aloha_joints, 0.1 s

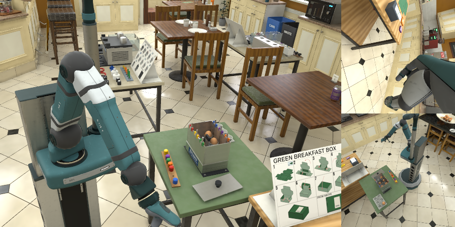R joints -13 18 124 -10 -47, 590 104 253, 41 -36 -84, 66 75 0, 27, tips 15 17 124, 15 76 125, 6 43 74. Torso joints 677. Base. Camera 1031 -222 1033, -70 51 -51, 56 82 5
[-0.222, 0.315, 2.161, -0.171, -0.823, 0.28, 0.015, 0.017, 0.124, 0.015, 0.076, 0.125, 0.006, 0.043, 0.074, 0.677, 0.000, 0.000, 0.000]

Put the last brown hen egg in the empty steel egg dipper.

[-0.223, 0.314, 2.163, -0.172, -0.822, 0.28, 0.014, 0.017, 0.124, 0.015, 0.075, 0.125, 0.006, 0.043, 0.074, 0.677, 0.013, 0.000, 0.020]
